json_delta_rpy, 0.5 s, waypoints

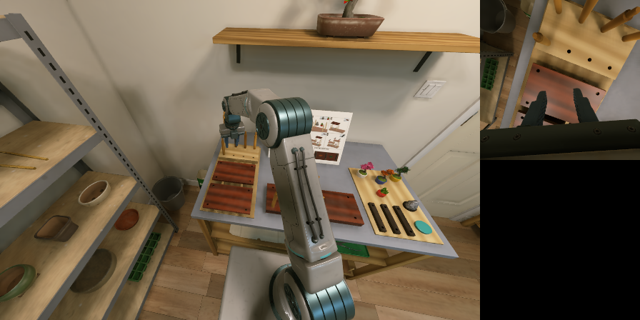R 609 298 183, 7 7 -100, 44 -90 -3, 40. Base. Camera 3 162 720, 68 10 -73, 15 -99 0

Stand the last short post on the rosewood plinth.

{"arm": {"position": {"x": 55.6, "y": 59.2, "z": -3.7}, "rotation": {"roll": 0.6, "pitch": -5.0, "yaw": 3.3}}, "base": {"forward": -0.6, "left": 0.0, "turn_left": -0.1}}
